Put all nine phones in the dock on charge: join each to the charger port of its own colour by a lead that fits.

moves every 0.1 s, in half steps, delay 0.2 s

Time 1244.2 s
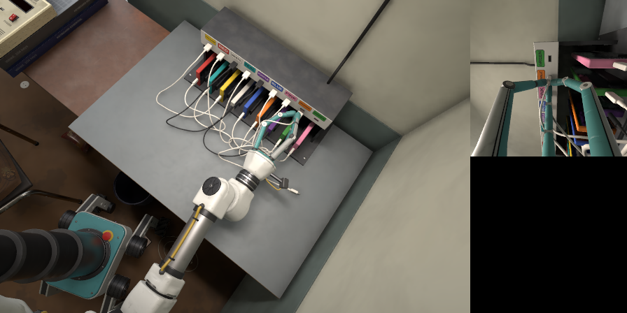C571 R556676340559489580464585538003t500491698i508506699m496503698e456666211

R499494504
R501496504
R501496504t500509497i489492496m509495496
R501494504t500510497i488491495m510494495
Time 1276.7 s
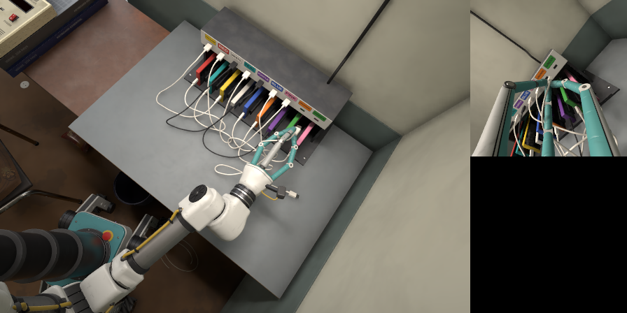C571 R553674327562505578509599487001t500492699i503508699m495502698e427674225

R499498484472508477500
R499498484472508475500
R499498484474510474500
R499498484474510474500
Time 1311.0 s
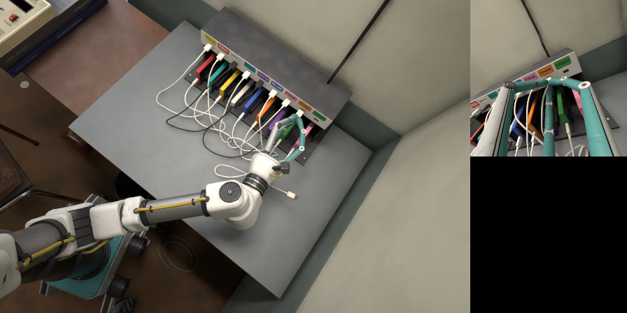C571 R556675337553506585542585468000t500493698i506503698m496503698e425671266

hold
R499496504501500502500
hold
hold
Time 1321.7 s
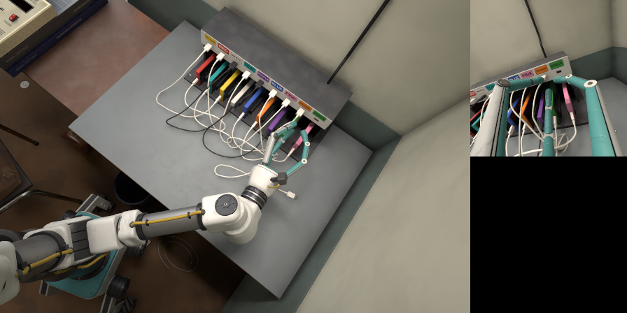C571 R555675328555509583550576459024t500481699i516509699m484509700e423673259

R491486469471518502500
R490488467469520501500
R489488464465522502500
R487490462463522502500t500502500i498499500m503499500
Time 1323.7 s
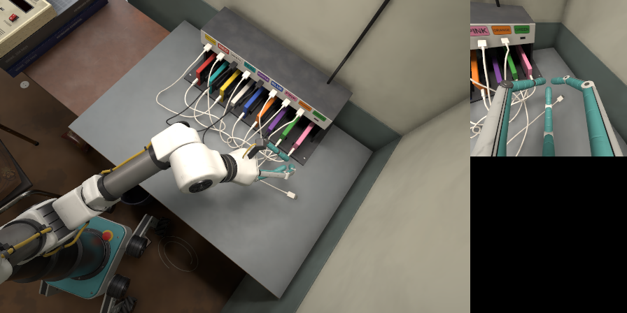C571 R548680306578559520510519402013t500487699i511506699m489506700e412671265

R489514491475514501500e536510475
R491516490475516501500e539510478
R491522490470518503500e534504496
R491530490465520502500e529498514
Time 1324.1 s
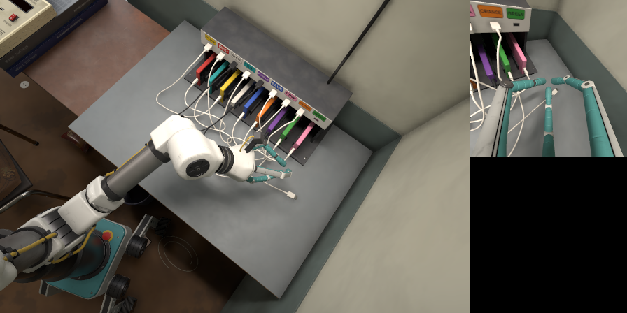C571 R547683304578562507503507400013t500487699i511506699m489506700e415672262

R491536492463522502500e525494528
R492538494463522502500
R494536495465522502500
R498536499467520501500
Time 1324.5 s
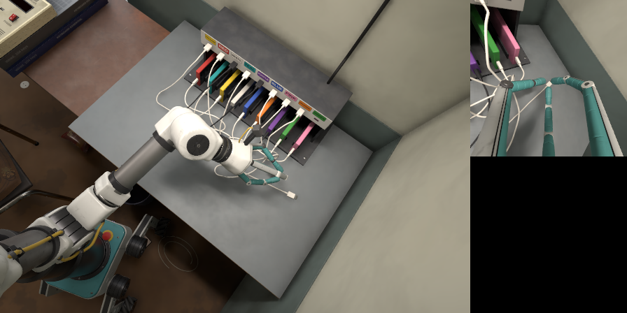C571 R546688301577563486492488401013t500487699i511506699m489506700e420672262

R498534501470518503500
R498532501471516502500
R500530500474516503500
R500526500478514502500
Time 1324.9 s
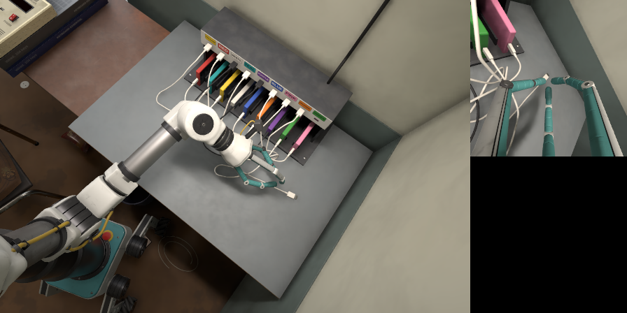C571 R546695300573559465481469407013t500487699i511506699m489506700e425670269

R500516500484510501500
hold
hold
R498498499500500500500
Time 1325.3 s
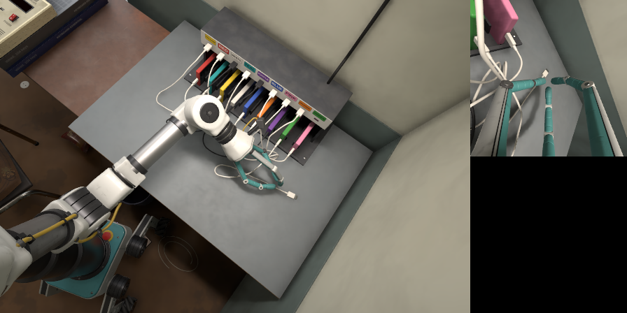C571 R546698299569556454475459412013t500487699i511506699m489506700e429669273

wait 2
R507502494499494498500
R516508489499490498500
R526516482499482496500
R535522477498478494500
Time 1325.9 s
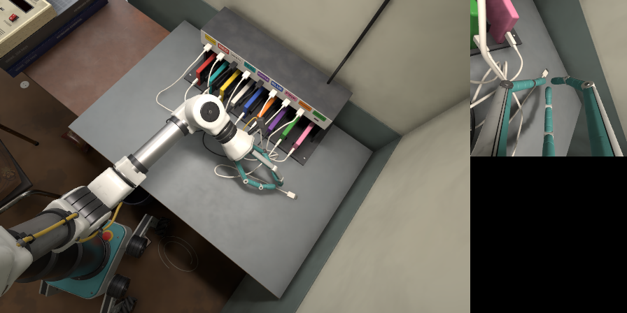C571 R546699299570555455476458412013t500487699i511506699m489506700e429670271

R536530475496474493500
R533536478498474492500
R524534483498478494500
R515530487499482496500
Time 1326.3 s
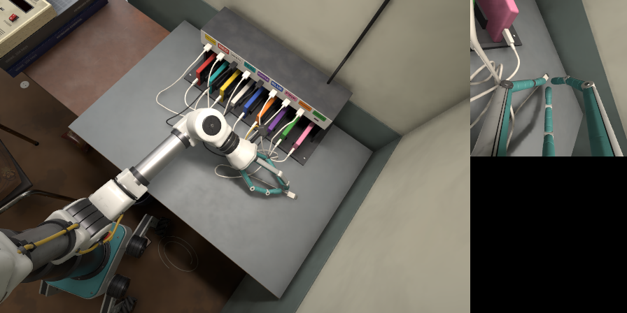C571 R552702296575553461484458411013t500487699i511506699m489506700e429672265

R506522492
R503514495499494498500
R499508498
R499502498
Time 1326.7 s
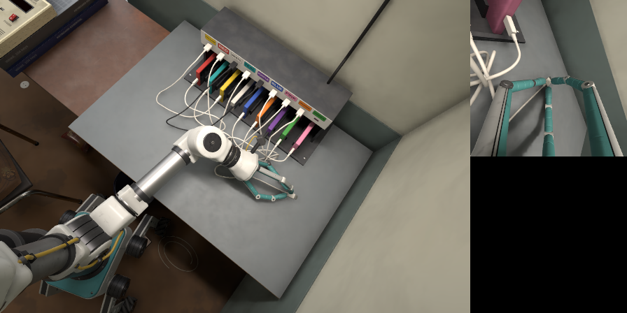C571 R555708295581551470493457410013t500487699i511506699m489506700e429673257

hold
Rm499500500
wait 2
R498498499
R498498501t500502500i499499500m501499500
Rt500503499i496498499m504497499
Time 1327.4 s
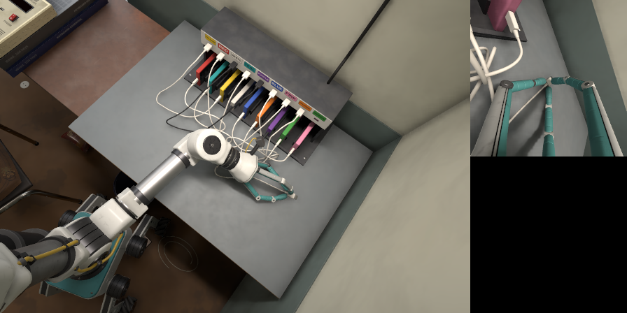C571 R556708294581550470493457410013t500487699i511506699m489507699e430674256

Rt500504499i494497498m506496498
R496498501
hold
Rt500499501i502501502m498501502
R498498499t500502501i500500502m501500502
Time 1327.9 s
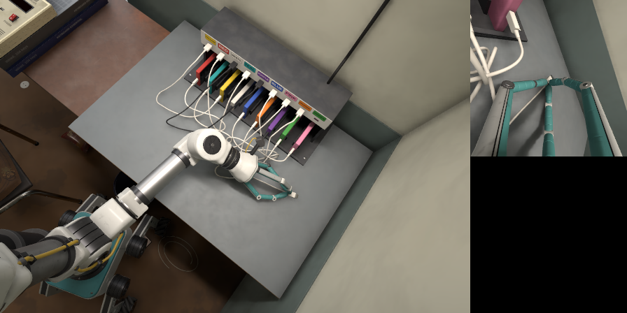C571 R556709295581550470493457410002t500491698i506504697m494503698e430673257

hold
Rt500504500i497498500m504498500
R498498499t500499500i496498500m500499500
Rt500499500i496498500
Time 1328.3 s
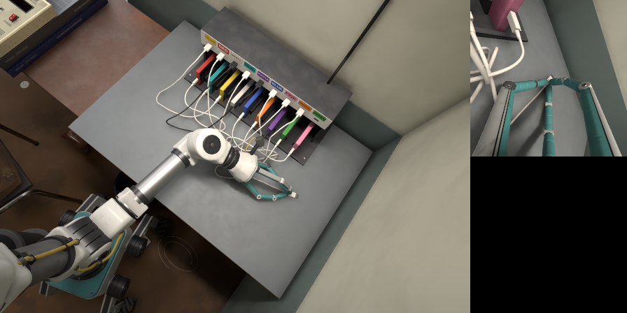C571 R555709295581550470493457410002t500492699i507504699m494504700e429673257

Ri495498500
Ri495497500
Ri494497499
Rt500505498i494497496m507496497
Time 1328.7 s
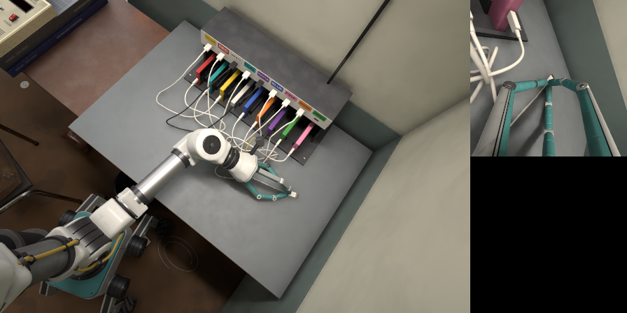C571 R555709295581550470493457410001t500491700i504502700m494504700e429673257

Ri494497496m508495497
Ri494497497
Rt500504499
hold
hold
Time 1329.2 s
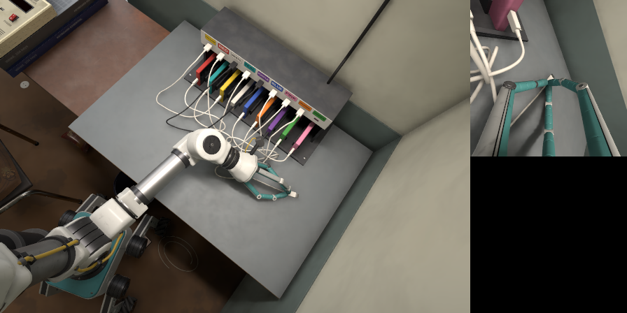C571 R555709295581550470493457410000t500492699i504501700m494503700e429673257

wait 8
Ri493497497
Rt500505499
Ri492496497
Rm508495497
Rt500504498i493497497m507496497
hold
hold
Rt500504499
hold
R500496500501500504500t500502499i496499498m504497498
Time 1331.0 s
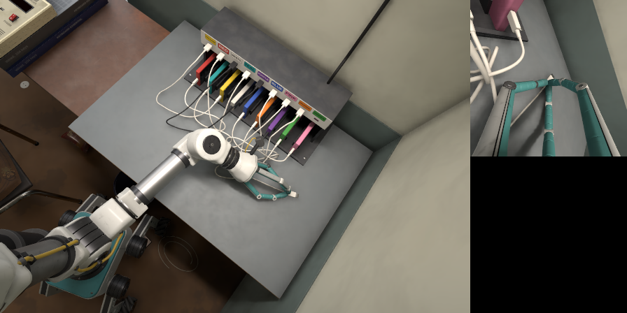C571 R555709295581550470493457410000t500492699i503501700m494504700e429673257

R502494501502500506500t500499500i502502499m499500499
Rt500497501i506504500m496502500
R502496499t500497501
hold
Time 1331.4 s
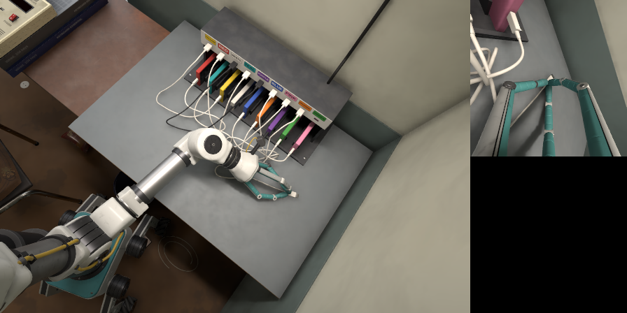C571 R556709295580552470494457410003t500491699i506503699m493504699e430673258

R501498498t500498500m498501500
R501498498t500498500
Rt500503500i497498500m502498500
R501500498t500504500i495497500m503497500
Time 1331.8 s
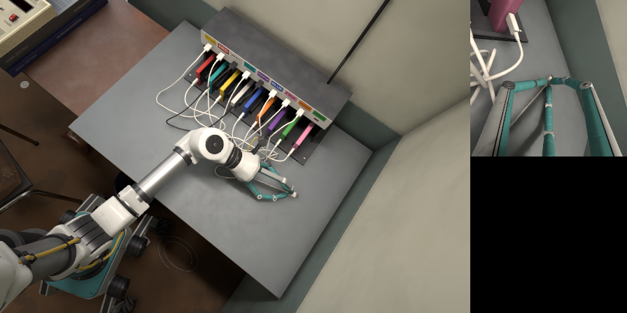C571 R556709295580553470494458410008t500489699i510505700m491506699e430673258

Rt500505500m504497500
Rt500501500i495497500m500499500
Ri495497500m499500500
Rt500499500i494497500
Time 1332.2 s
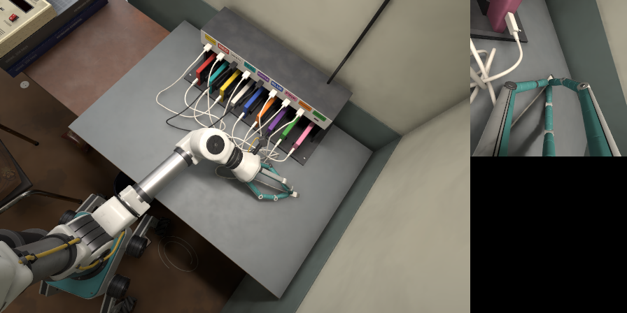C571 R557709295580553470494458410001t500493700i505503700m493505700e430673258

R498498499t500503499i496498498m503497499
Rt500508497i491495495m509494496
Rt500509497i490494494m510493496
hold
R498498499t500507498i492495496m508495497
hold
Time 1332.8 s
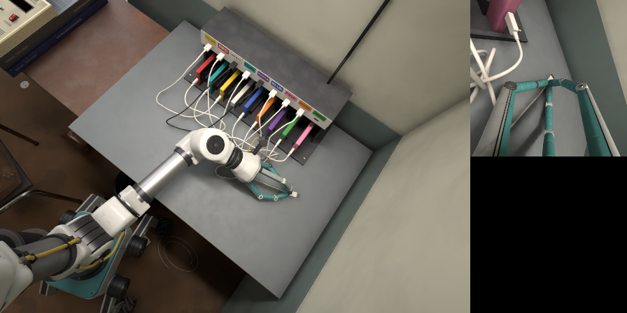C571 R557709295580553470494458410000t500493699i503502700m494505699e430673258

hold
hold
R498500499
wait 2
Ri491494496m508494497
Rt500507498
hold
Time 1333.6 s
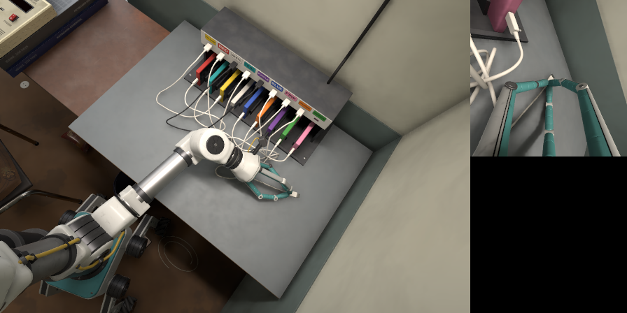C571 R556709295580553470494458410000t500494700i503502700m494505699e430673258

R498498499501500502500t500507497
Rm509493496
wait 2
R498496499
R498494499
R498492499499500498500
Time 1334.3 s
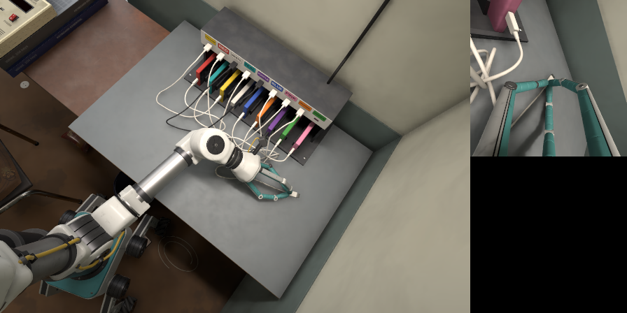C571 R556709295579553470495458410000t500494699i503502700m494505699e430673258

R498490499499500496500
R498488501498500492500t500506498i492496497m506495497
R498486501497500490500t500504499i493496497m505497498
R496486499497500488500
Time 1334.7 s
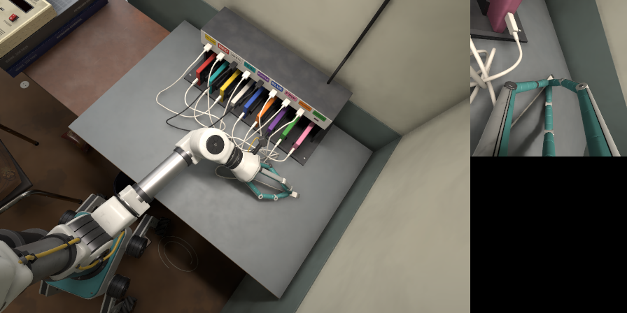C571 R556708295580552470494457410000t500494699i503502700m495503699e430673258

R496486499496500487500t500505499i492495497m506497498
R496486499496500487500t500507498i491495496m507496497
R496486499496500487500t500508497i489494495m509496496
R496486501497500490500t500508497i488493495m510495496
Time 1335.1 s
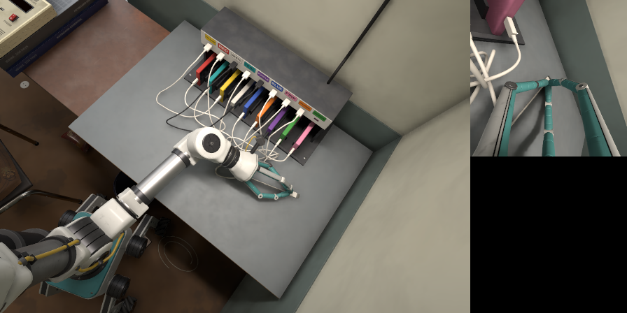C571 R556706295583546469491456411000t500494699i504502700m494503699e430674256

R498488499498500492500t500509497i487492494m511494496
R498492499t500509496m511494495
hold
R498496499499500498500
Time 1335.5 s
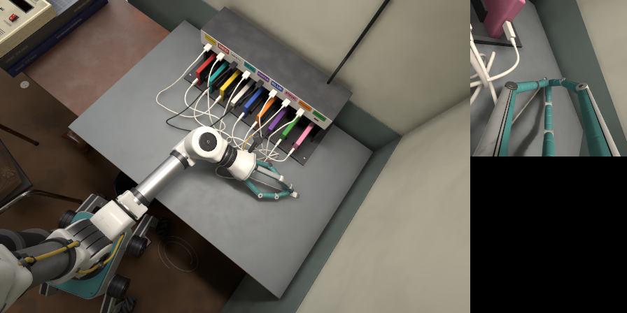C571 R556704295585542468489455411000t500495699i503502700m495503699e430674255

Rt500509497
Rt500503499i494496497m504498498
Ri494497497
Rt500503499
Rt500503499m504498499
hold
R498496499502500506500t500500499i498499498m501499499
R498496501503500512500t500495500i504502499m497501500
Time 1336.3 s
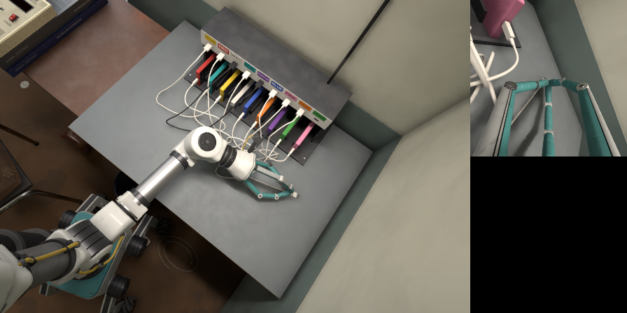C571 R556704295586541468489454412000t500494699i504503700m494503699e430674255

R498496501506500515500t500493500i508505500m494503500
R498500501506500515500t500494501
R498500499505500511500
hold
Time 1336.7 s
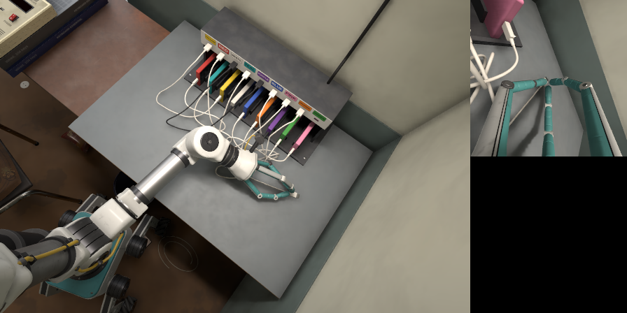C571 R556705295583547469492456411012t500487699i511507699m489506699e430673257

R498498499
Ri500499500
hold
hold
hold
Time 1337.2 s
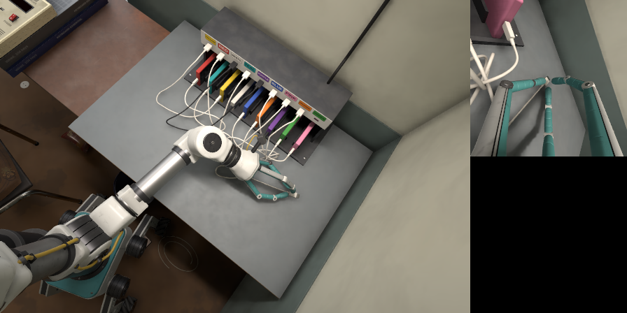C571 R556705295581550470493457410014t500486699i512507700m488506699e429673258

R496504499495496491500t500502499i497499499m502500499
R495510497492494481500t500506498i492496497m507497498
R493516498491492476500t500501500i498499500m501500500
R496516499492494473500t500503499i496497499m504498499
R496516499493496477500t500498501i502501501m499501501
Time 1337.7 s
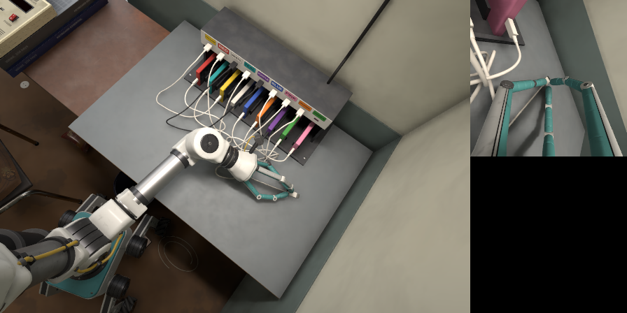C571 R556706295584545470492455411005t500490698i507504698m492505698e429674256

R496514501495498485500i503502501m498501501
R496510501497500490500
R498506499i502501501
Rm498500501
